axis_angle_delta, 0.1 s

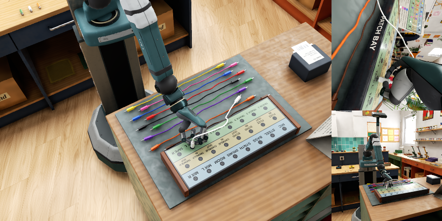R 694 109 82, 62 -41 -67, 55 83 0, 1, tips 16 35 107, 20 57 107, 7 45 63. Base. Camera 1245 -136 1147, -56 16 -81, 38 92 -7

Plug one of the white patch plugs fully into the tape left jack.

position: 0.0 -0.2 0.0; rotation: 0.05 0.54 0.84 0.2; gripper: 0.1; thumb: 0.0 0.3 -0.2; index: 0.0 -0.3 -0.1; middle: 0.0 0.0 0.0
base: 0.0 0.0 0.0
